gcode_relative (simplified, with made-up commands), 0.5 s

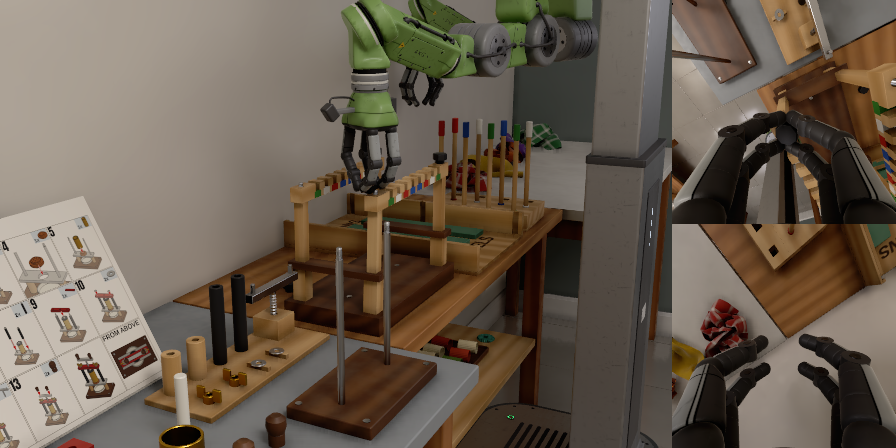R 504 -347 1037, 1 3 -100, 56 83 3, 33, tips 18 -25 146, 18 25 147, -18 24 146, -18 -25 147. L 179 596 1020, 0 -1 -100, 89 -45 1, 0, tips 19 9 146, 18 -5 145, -18 -5 145, -18 8 146. Base. Camera -408 1739 1301, 48 -84 -26, -87 -49 -2

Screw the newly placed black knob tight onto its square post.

T1 G91 G1 X0.0 Y0.0 Z0.0 A0.0 B0.0 C0.0 S32.9
T2 G91 G1 X-0.7 Y-0.1 Z0.4 A0.0 B0.0 C0.0 S4.1
T2 M100 (thumb) 0.1 6.6 1.2
T2 M100 (index) 0.0 -7.1 2.2
T2 M100 (middle) 0.0 -7.1 1.7
T2 M100 (ring) 0.0 9.3 1.8
